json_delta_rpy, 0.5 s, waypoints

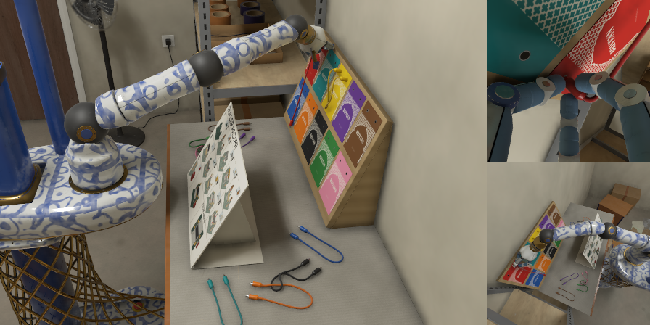R 785 401 335, 54 66 -52, -77 64 2, 12, tips 0 -12 146, 13 8 148, -12 8 148. Base. Camera 328 -1140 963, 10 81 -57, 99 -12 -1

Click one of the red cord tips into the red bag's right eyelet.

{"arm": {"position": {"x": 0.1, "y": 1.2, "z": -1.8}, "rotation": {"roll": 0.1, "pitch": -0.1, "yaw": 0.2}, "grip": 0.16, "thumb": {"thumb_x": 0.0, "thumb_y": -8.8, "thumb_z": 1.1}, "index": {"index_x": 2.8, "index_y": 2.3, "index_z": 0.0}, "middle": {"middle_x": -3.5, "middle_y": 2.4, "middle_z": 0.0}}, "base": {"forward": 0.0, "left": -0.4, "turn_left": 0.0}}
